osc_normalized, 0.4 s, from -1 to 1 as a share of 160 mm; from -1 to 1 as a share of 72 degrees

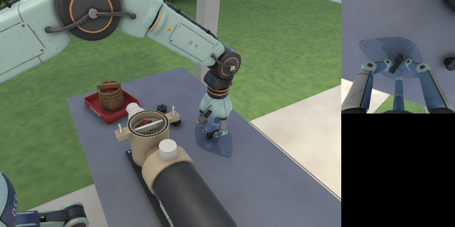R 615 -30 697, -1 0 -100, -3 100 0, 6, tips 0 -15 146, 5 6 143, -6 6 143. Base. Camera 242 -492 1248, 34 70 -63, 89 -45 -2

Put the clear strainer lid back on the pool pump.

[-0.001, 0.000, 0.105, 0.000, 0.000, 0.000, 0.84, 0.000, 0.000, 0.000, 0.013, -0.009, 0.007, -0.014, -0.011, 0.008, 0.000, 0.000, 0.000]
